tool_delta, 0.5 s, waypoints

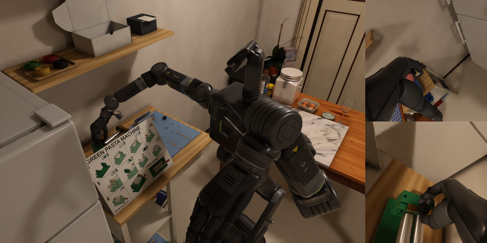R -451 947 1076, -1 100 1, -73 0 -68, 18, tips 10 29 125, 28 59 126, 11 64 125, -10 41 62, -22 41 56. L 57 468 295, 0 100 0, 77 0 63, 96, tips 15 12 123, 21 -106 124, 4 -106 125, -13 -107 122, -28 -104 102. Base. Camera 1090, -1 61 79, 100 2 0

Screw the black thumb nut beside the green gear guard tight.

R500500500500500500485t511514496i491499498m494491498r500500499l500500500 L500500500500501500500 B500500500
